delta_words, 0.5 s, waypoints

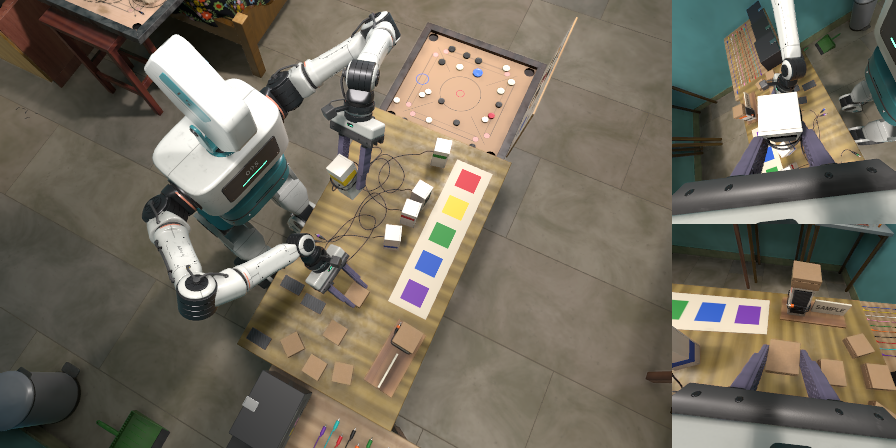R -32 1327 231, 54 75 -38, -56 -1 -83, 56. L -32 1028 466, -12 83 -55, -73 30 61, 52. Base. Camera 1416, -7 95 32, 100 7 0

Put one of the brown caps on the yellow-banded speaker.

R left 34 up 114 away 35 tipnear 5 ccw 20 tipright 1 close 2 L up 1 tipaway 0 close 10 B500500500
